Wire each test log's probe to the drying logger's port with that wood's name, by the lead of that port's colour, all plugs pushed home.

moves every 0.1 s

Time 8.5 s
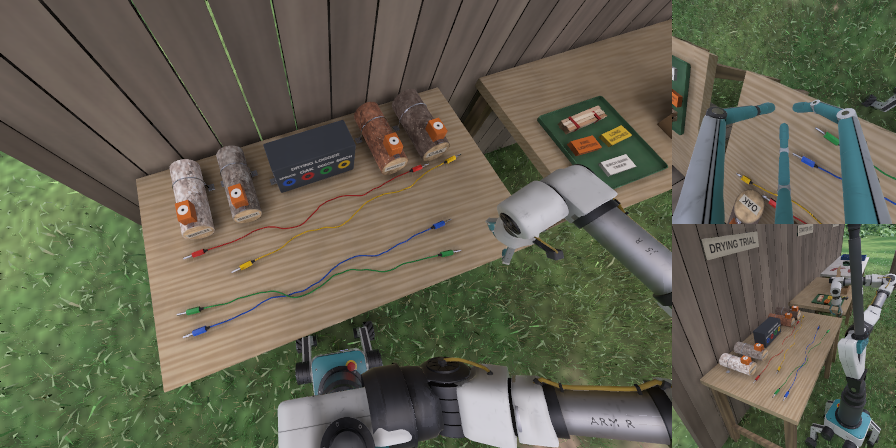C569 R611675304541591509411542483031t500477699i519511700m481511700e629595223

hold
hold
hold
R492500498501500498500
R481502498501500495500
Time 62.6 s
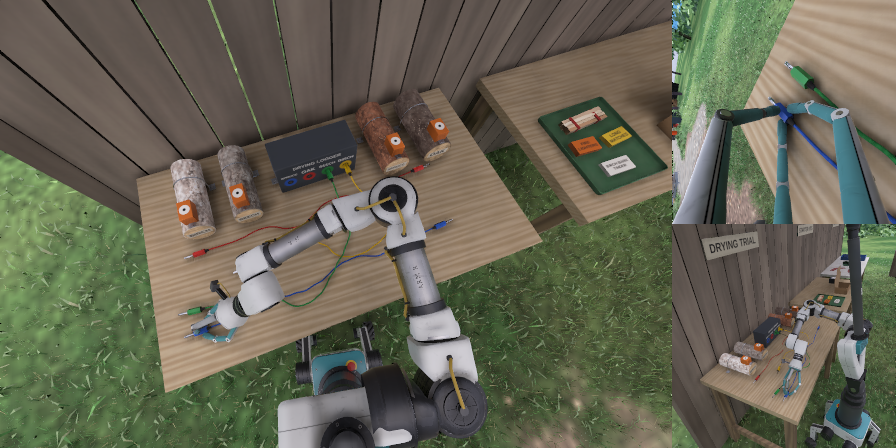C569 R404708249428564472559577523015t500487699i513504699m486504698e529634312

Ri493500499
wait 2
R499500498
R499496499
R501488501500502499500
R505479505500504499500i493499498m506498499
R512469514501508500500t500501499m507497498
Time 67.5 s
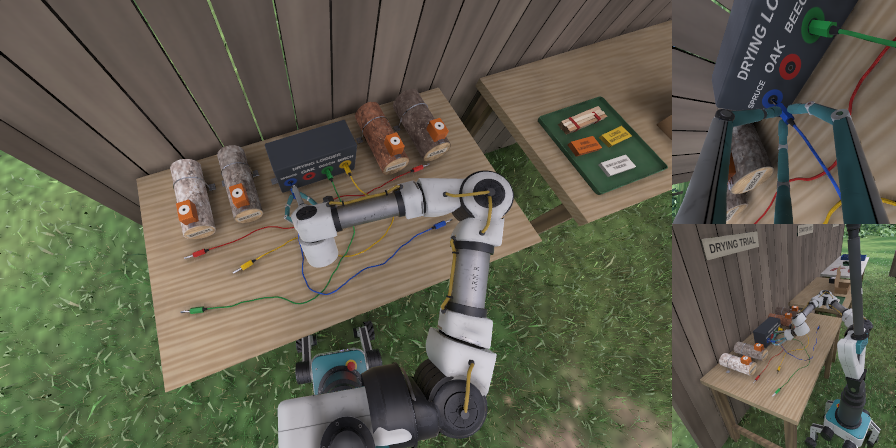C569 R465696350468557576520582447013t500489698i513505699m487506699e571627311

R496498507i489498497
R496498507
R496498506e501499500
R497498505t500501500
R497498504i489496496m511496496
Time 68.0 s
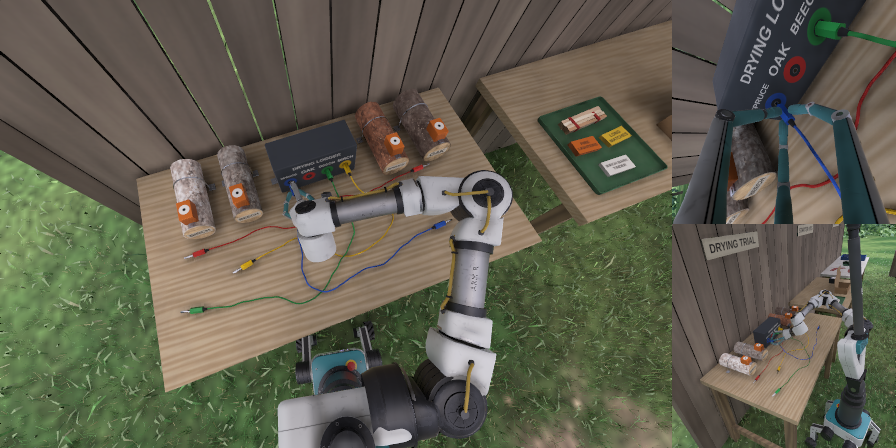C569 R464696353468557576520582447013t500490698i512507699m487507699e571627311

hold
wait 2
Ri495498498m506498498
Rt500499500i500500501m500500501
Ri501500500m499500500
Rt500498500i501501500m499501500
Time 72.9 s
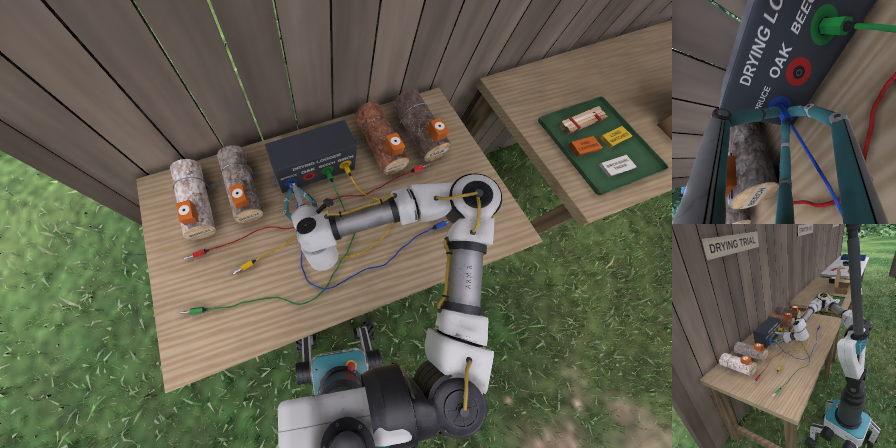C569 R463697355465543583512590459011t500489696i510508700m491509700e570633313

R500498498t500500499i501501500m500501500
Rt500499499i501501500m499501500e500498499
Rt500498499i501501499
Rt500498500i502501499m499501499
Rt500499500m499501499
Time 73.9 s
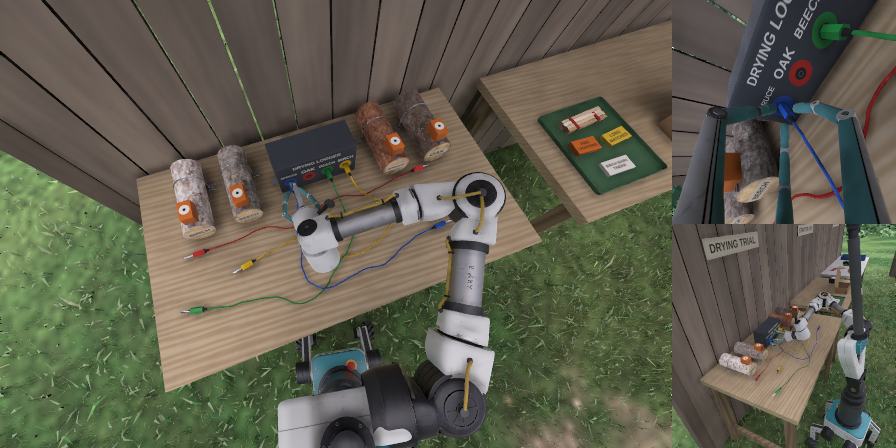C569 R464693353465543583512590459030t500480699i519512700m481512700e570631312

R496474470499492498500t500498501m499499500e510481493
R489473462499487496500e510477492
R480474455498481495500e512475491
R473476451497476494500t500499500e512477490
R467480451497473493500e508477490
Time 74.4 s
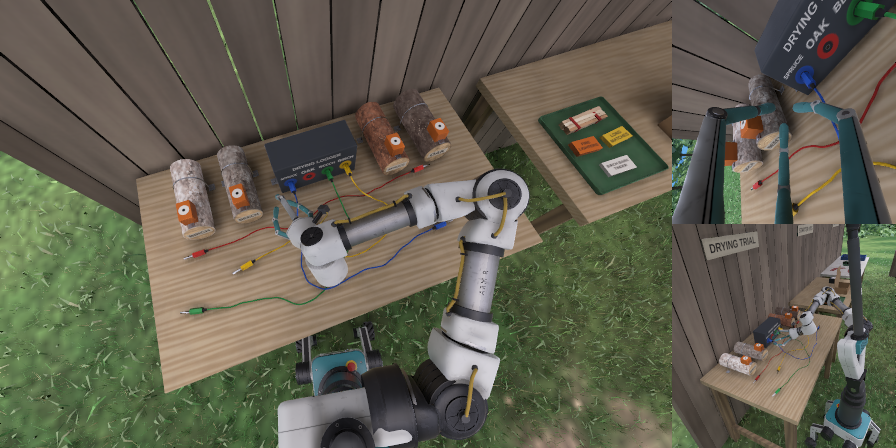C569 R456683334448548571529588462032t500478699i519512700m481511700e574620308

R462482454497471492500e504479491
R457486459497471492500e497482494
R453489464496471493500e491486496
R450493468496471493500e484488499
R448493470496471493500
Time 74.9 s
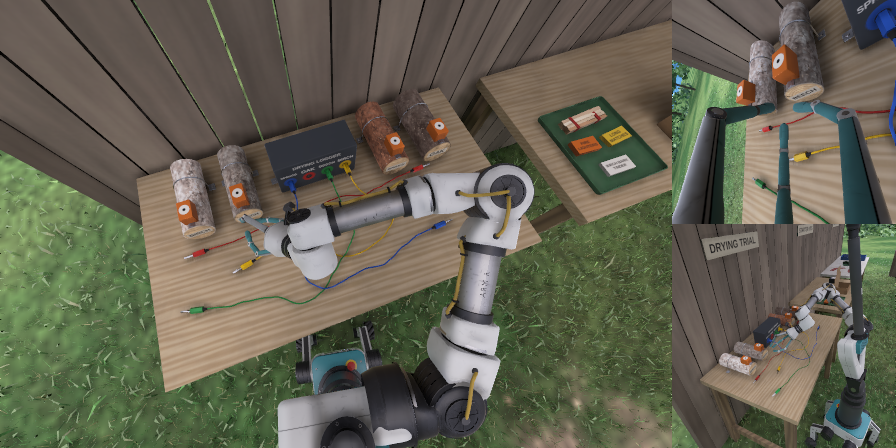C569 R435679316430558541553581476032t500477699i519512700m481511700e570612306

R447494471497471493500
R448496474497472493500
R454502479497475495500
R462509485497478496500
R473521494498483497500
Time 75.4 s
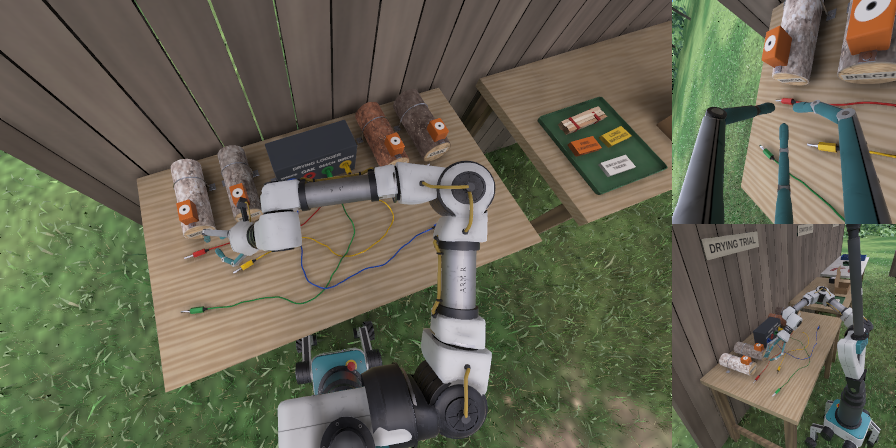C569 R415680304426567510566575495032t500477699i519512700m481511700e556615310

R482530502499487497500
R489535506499490498500
R492534507499492499500
R494527506500495499500
R496518504500497499500
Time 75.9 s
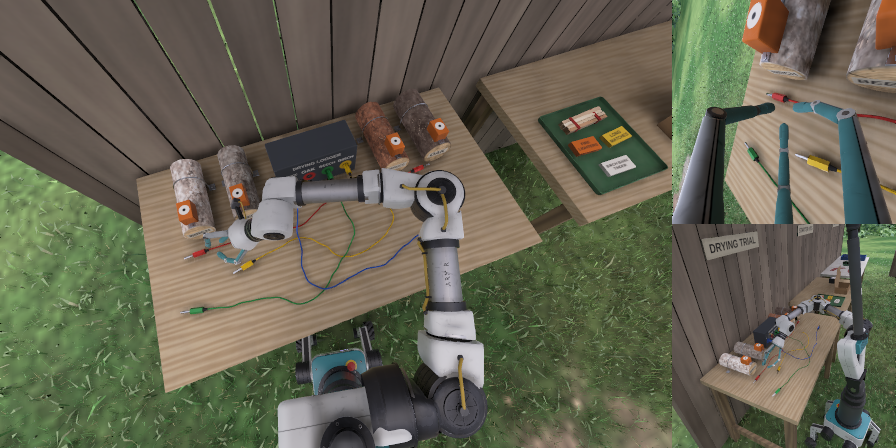C569 R411694306427569500569573503032t500477699i519512700m481511700e552632314

R497509500
R499503500500499500500
hold
hold
hold
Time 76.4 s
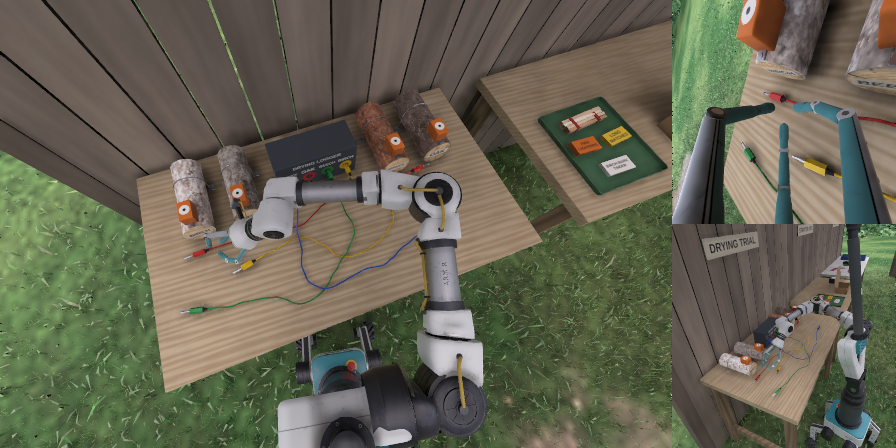C569 R411696307427569499569573503032t500477699i519512700m481511700e551635315

R491503498500501500500
R483507497e482501500
R473511497499502499500
R469513497
R471514497
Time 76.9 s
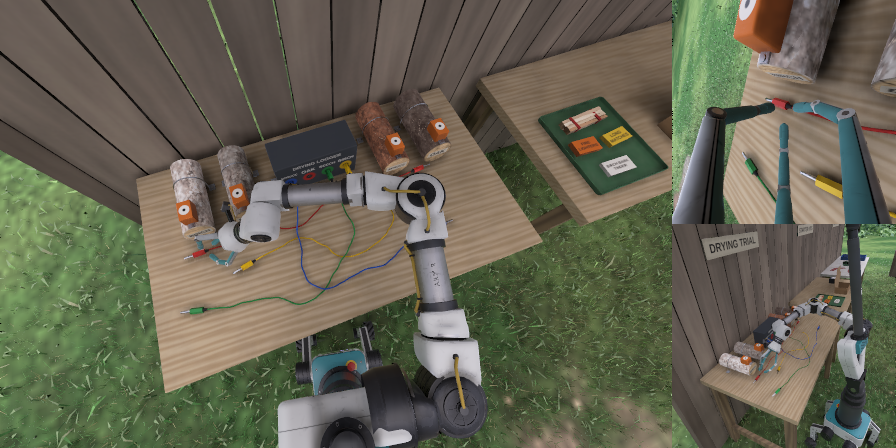C569 R402700306428569499569572501032t500477699i519512700m481511700e543635314

R477515497500501500500
R485514498
R492514498
R497511496
R500507494
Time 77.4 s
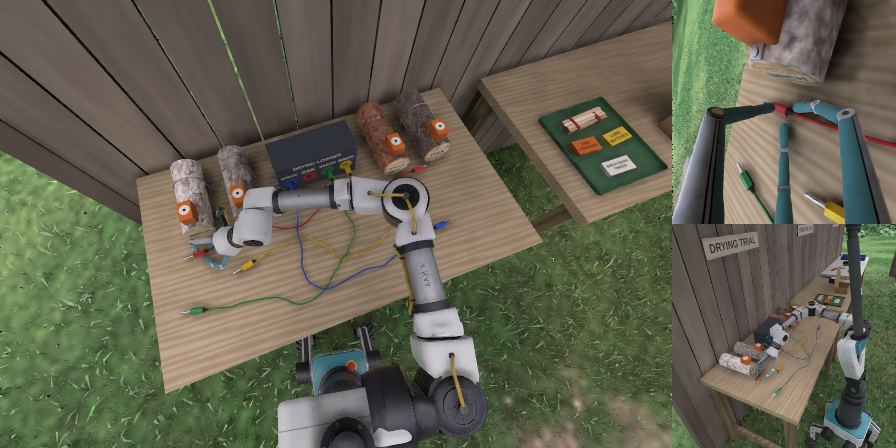C569 R397706305428569500569572501032t500477699i519511700m481511700e536639314

R503501488
R506498484
R508489486
R510480492500499500500
R515476501500495501500
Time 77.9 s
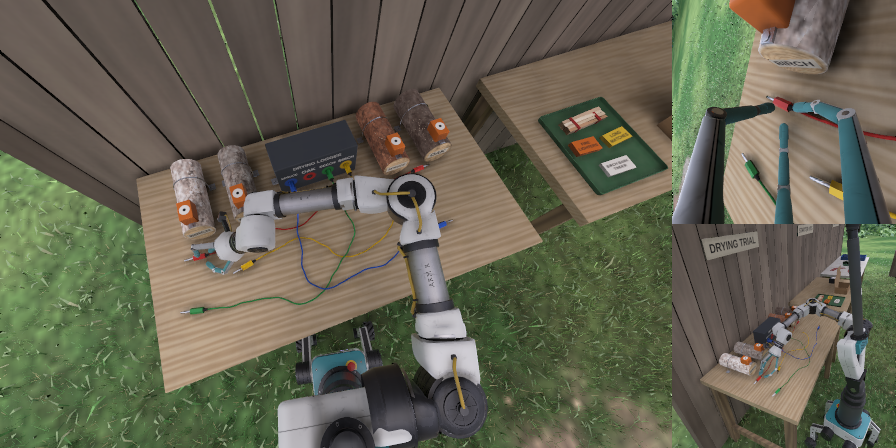C569 R400702301428569499569572501032t500477699i519511700m481511700e538635314

R520479508500491503500
R522485513499488505500
R521489513499488506500
R513494508
R506497503500496502500
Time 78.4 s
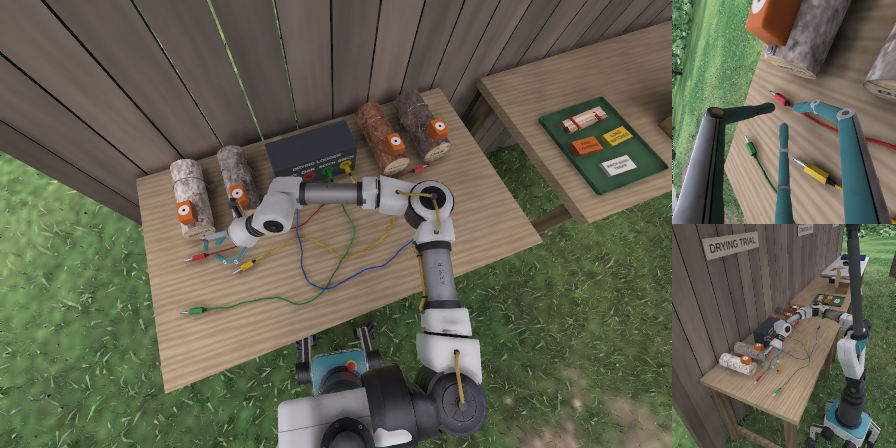C569 R408696305424564488564576510032t500477699i519511700m481511700e551646316

hold
hold
hold
R495501498
R490503497
R483506496
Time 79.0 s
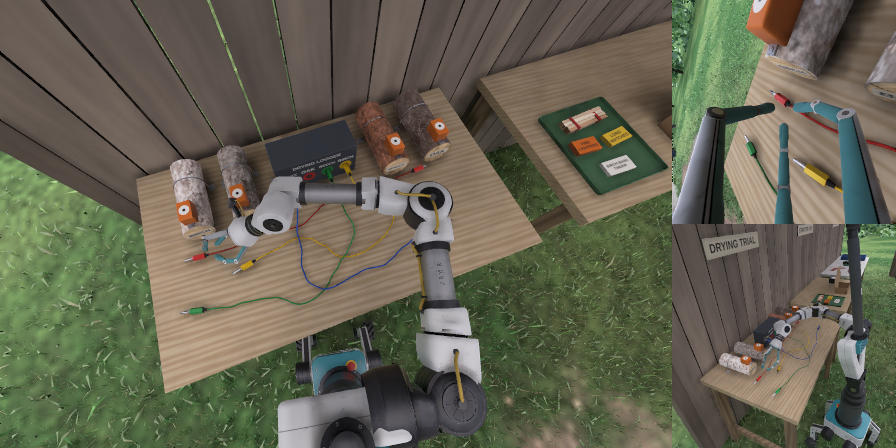C569 R407697304424564487563577511032t500477699i519511700m481511700e550647316

R477509496500499500500
R473511496
R472513495500499500500
R476513496e478509498
R482512496
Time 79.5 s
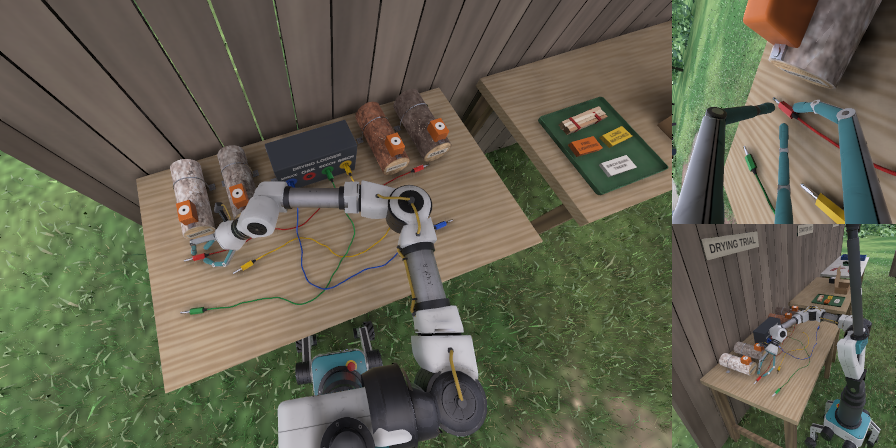C569 R397702303425564486563576512032t500477699i519511700m481511700e540651315

R489511498
R493511498
R496508498
R497506498t500502500i497498500m503499500
R498503498t500504500i495497500m504498500
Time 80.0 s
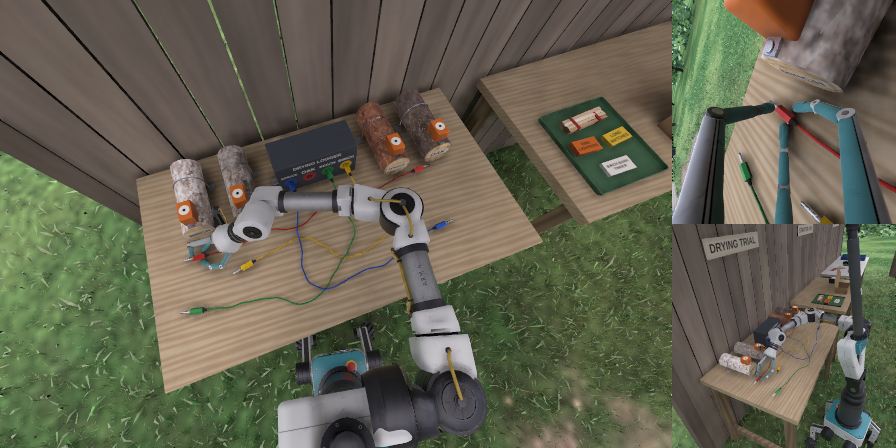C569 R394706302425564486563577512031t500478699i519510700m481510699e537653315

R499503499t500504500m504498500
R499503499t500504500i495498500m504498500
R499503499t500504500i495498500m504499500
R499503499t500504500i499501500m500502500
R499503499t500504500
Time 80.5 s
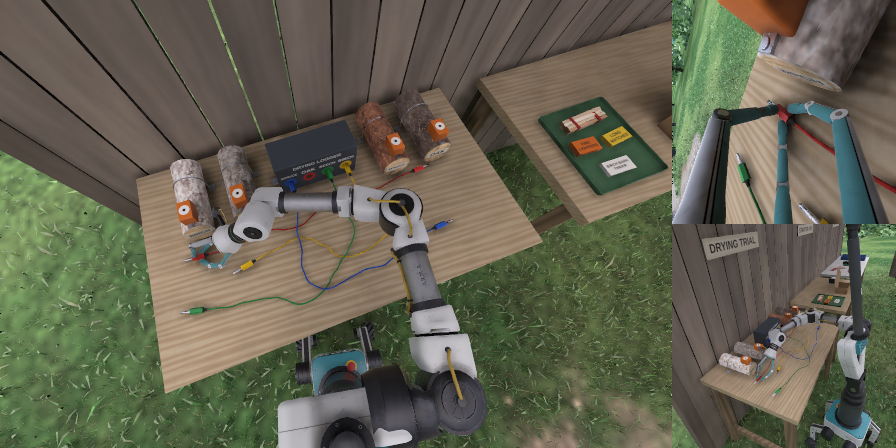C569 R393707303425564486563577512017t500485699i513505699m485505699e537654315

Rt500504500
Rt500501500
Rt500503499i494499499m505500500
Rt500504498i492498498m507499499
Rt500505498
Ri493499498
Rm507501498
R499501498t500504499
R499499498
R500495498
R503487498500501500500
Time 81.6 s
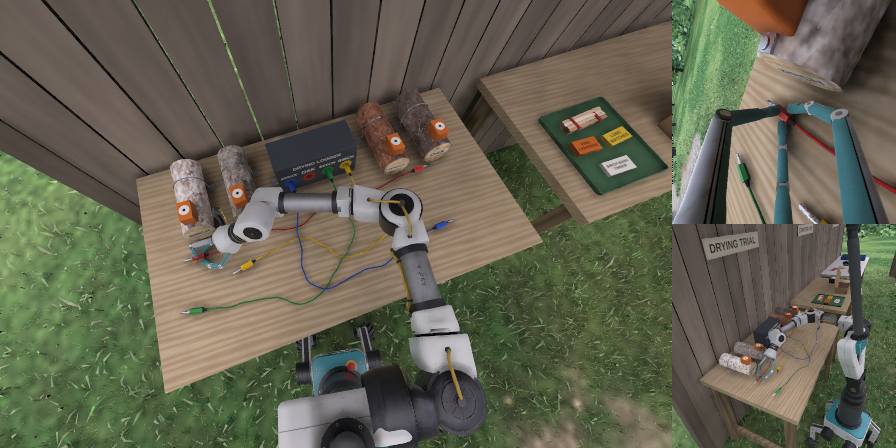C569 R393707302425564486563577512014t500488699i513505699m486506698e537654315

R509478498500503500500
R520468498501508500500t500501500m507498499
R533464497501513500500
R546461497502518500500i492498498m508497498
R554463498502522500500
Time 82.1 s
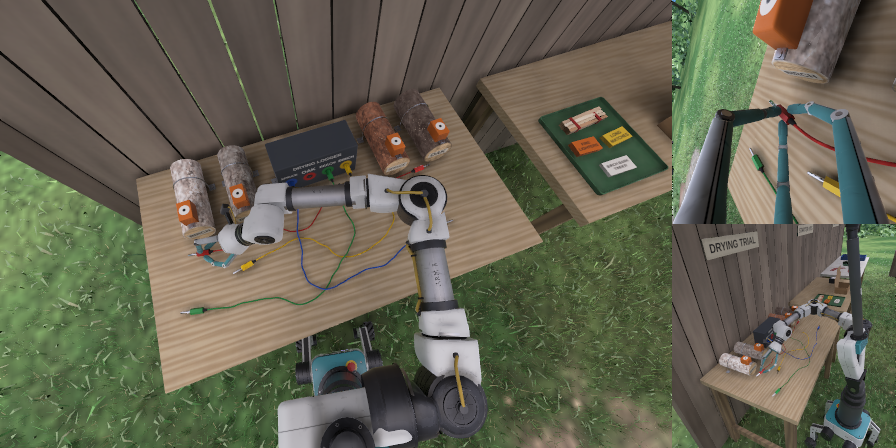C569 R404695303423564498564577504014t500489699i513505699m486506699e547635314

R559471504502525500500
R561481510501527500500m507498498
R561491518501529500500e539466484
R561496524502530500500e536483489
R560499527502531500500e531492492
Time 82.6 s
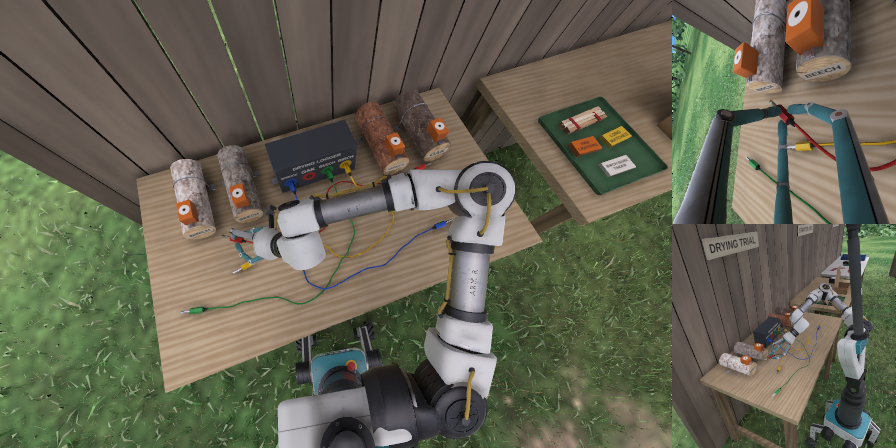C569 R431687311428563531560578481014t500489699i512505699m485506699e565612307

R560501528502531500500e526497494
R560501529502532500500e524499494
R559501529503531500500e518499495
R558501529503531500500m508499498e513499496
R556502529503530500500e510500497
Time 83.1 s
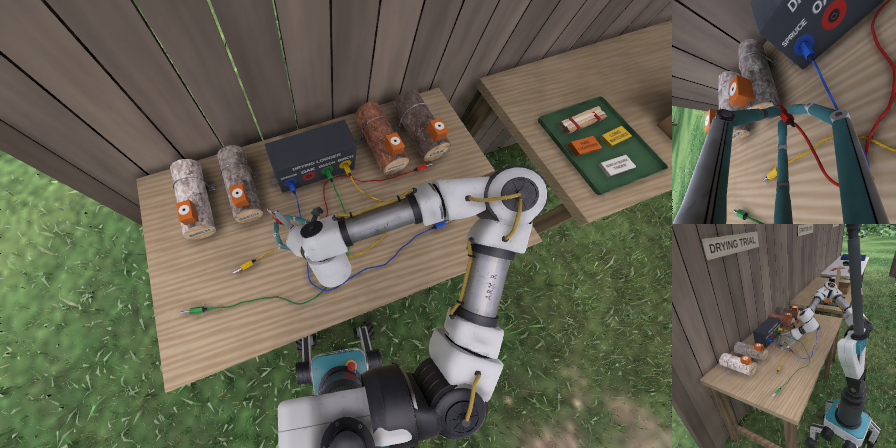C569 R459687327449560562544580459014t500489699i512506699m485506699e575611305

R549504530502528500500e508503499
R541507531502524500500m509499497e504506502
R529510532502519500500e501508504
R520513531501515499500i493498498
R514513530501512499500m508500498
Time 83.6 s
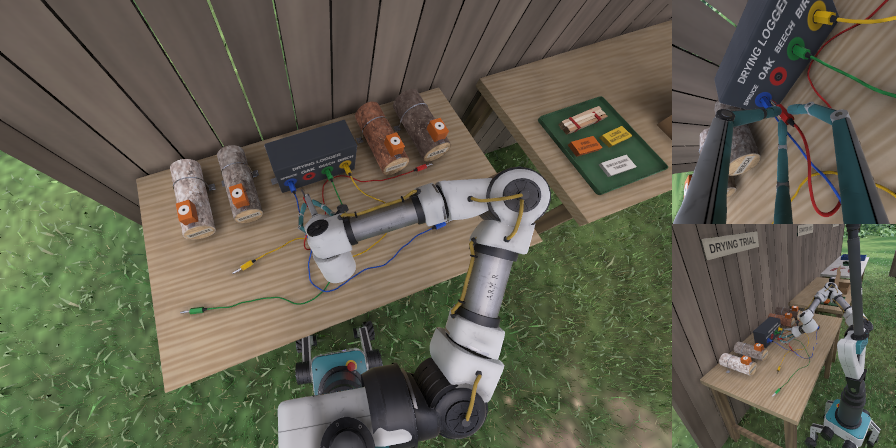C569 R478691342473558577527581448014t500489699i512506699m486505699e576613305

R510513527501510500500
R508510521501508500500
R505506514501505500500
R502502506
R500500502
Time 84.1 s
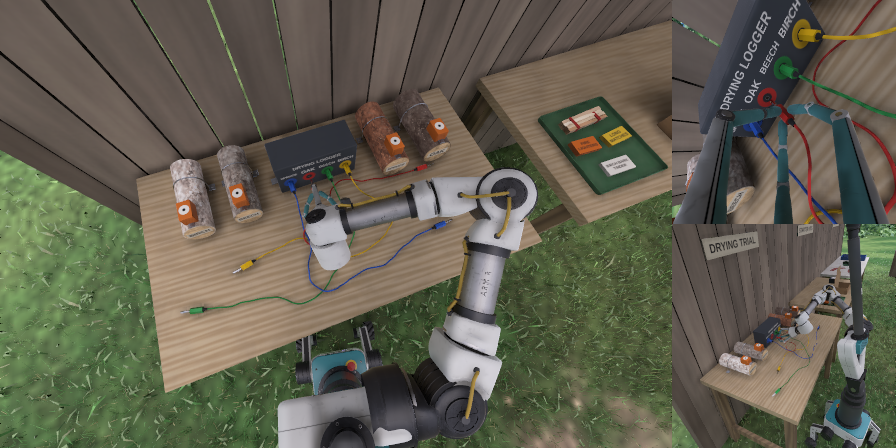C569 R482695351482557580522582446014t500489699i512506699m486506699e575617307

hold
hold
hold
R499499501499499501500t500502499i489497496m512497496
R498499504499497502500i489496496
R498499506499497503500m513497495
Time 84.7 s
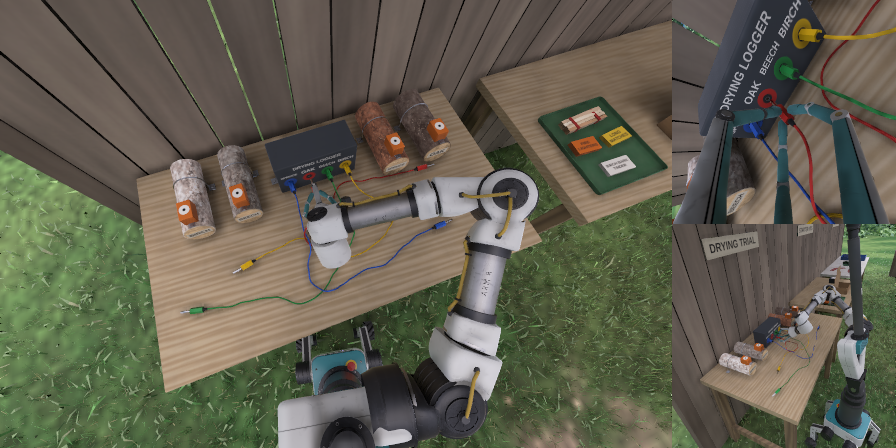C569 R482696352480558579521582446013t500489698i512506699m486506699e577618307

R497499507499497502500m512498496e511503498
R496499506i490497497e505502499
R496499505e502502500
R497499505e501500500
R497499506i489497497
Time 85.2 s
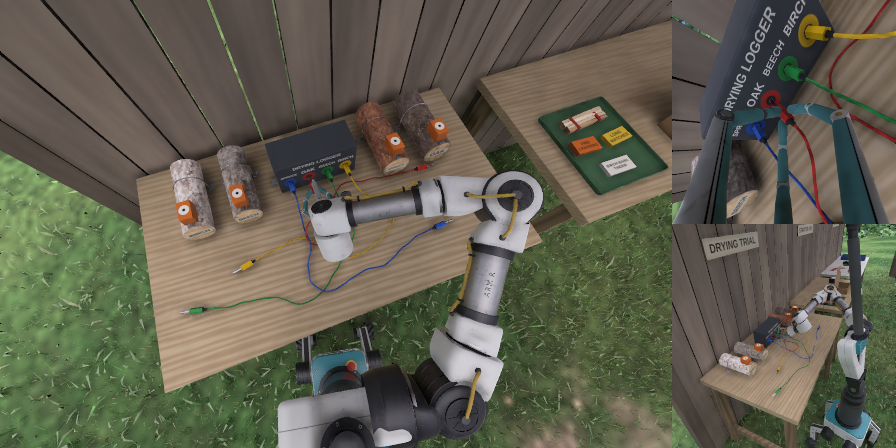C569 R480696355477558578521581446013t500489698i512505699m486506699e578618306

R497498507i489497496
R496498507
R496498507
R496498507
hold
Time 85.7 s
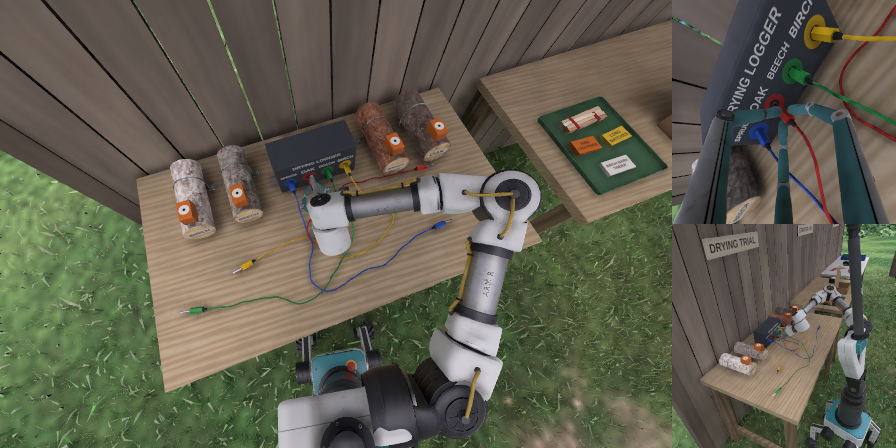C569 R479695358477558578521581446013t500490698i512506699m486507699e577618307

Rt500501500
hold
hold
Ri494498498m506498498
Rt500500499i499500500m500500501
Rt500499500i501500500m499500500
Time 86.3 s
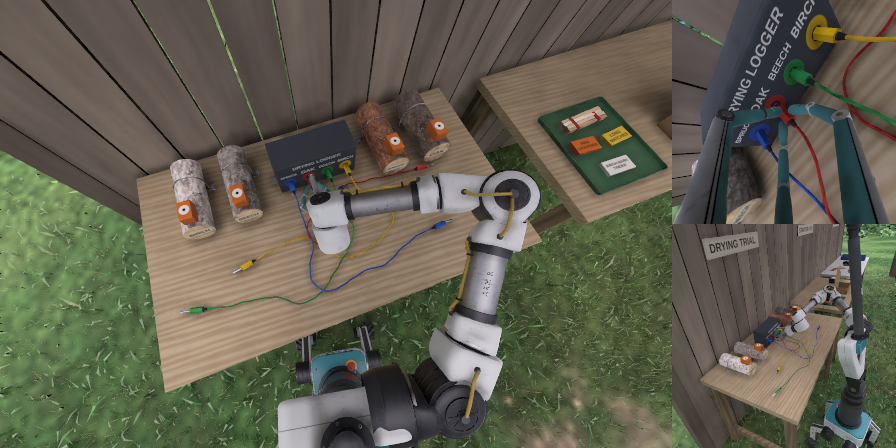C569 R479695359477558578521581446015t500490698i513507699m485508700e577618307

Rt500498500i501501500m499501500
Rt500497501i502501500m499501499
Rt500496500i502501500m498501499
Ri502501500m498501500
hold
Rt500497500i501501500
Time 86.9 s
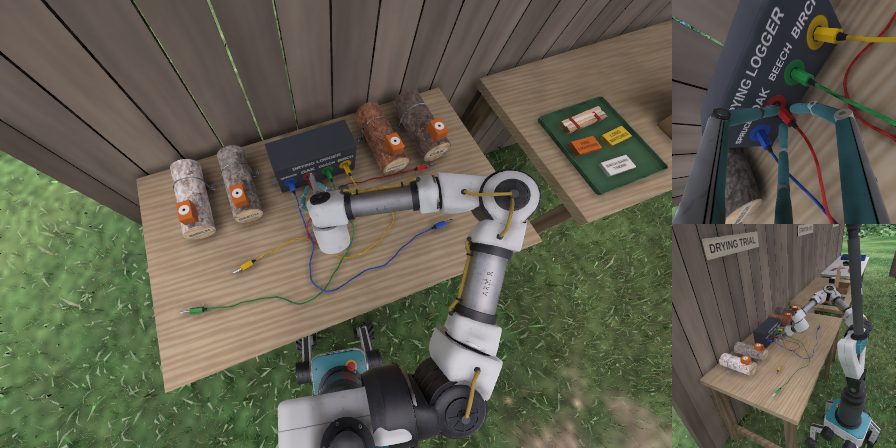C569 R479695359477558578521581446022t500485698i516509699m482509699e577618307

Rt500496501i501501500m501500500
R500501498503499501500t500496501i501501500
R501504496507497503500
R502508494511496505500
R503509493513495506500m500501500
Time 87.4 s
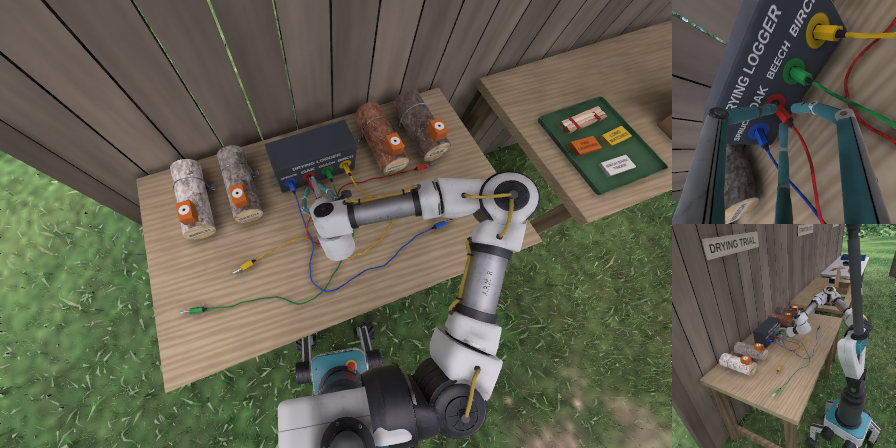C569 R479697359473552581520585452026t500481699i517509699m483509699e579621307

R502507494512496505500e508518503
R500503495e505510502
Re502504501
hold
Rt500503500i496498500m503498500
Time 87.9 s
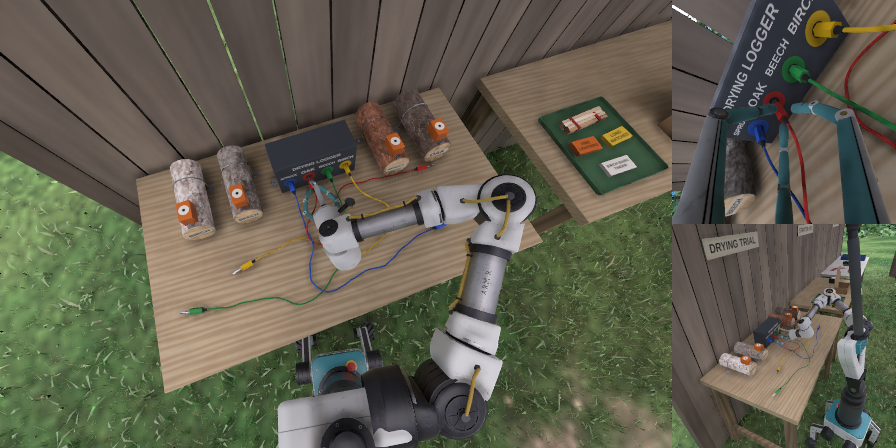C569 R480697357468542585518591462026t500481699i517509699m483510699e581625308

hold
Rt500503500m503498500
Rt500498500i496498500m503498500
Rm503498500
Ri496498500m503498500
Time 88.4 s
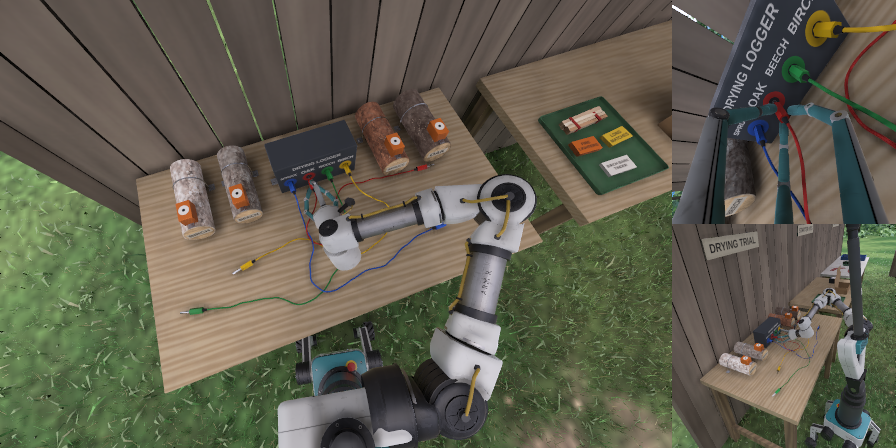C569 R479698357468542585518591462017t500481699i510506699m488507699e580625308

Ri496498500m503498500
Rt500499500i496498500m504498500
Rt500501500i499499500m501500500
Rt500511497i486492494m514492494
Rt500526490i468482482m532482483
Rt500539481i452473467m548473468
R498498501t500541480i450471463m551471464
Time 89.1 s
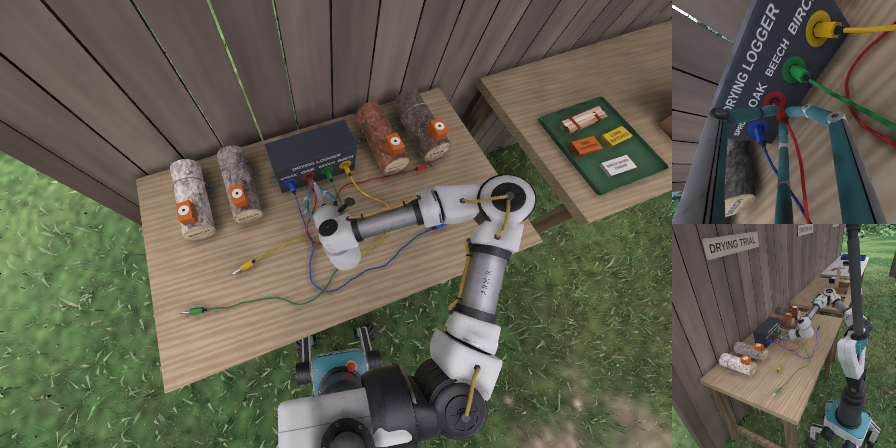C569 R479697357468542585518591462010t500485697i507504699m490505699e581625308

R497496503t500539481m551471464
R496495506t500537483
R495495509t500536483i450469463m552470463
R495495512i450468462e499497499
R494495513
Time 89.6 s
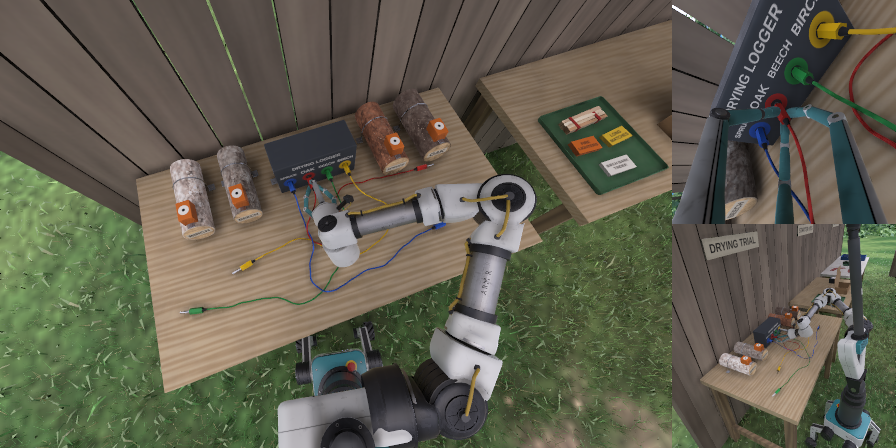C569 R478697359468543585518590461009t500488696i506506699m491507698e580625308

R493495514
R493495515t500534485i451468463m551468463
R493494514
Rt500536483i451469464m550469465
hold
